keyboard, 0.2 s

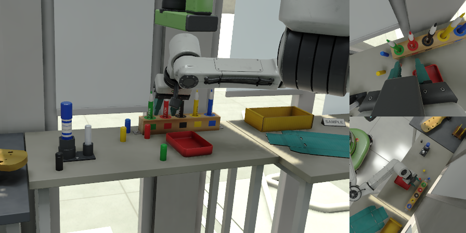R -7 330 1120, -19 83 53, 97 6 26, 40. Camera 420, 2 30 95, 100 -7 0

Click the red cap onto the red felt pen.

> a28 f7 s2 k5 e5 l2
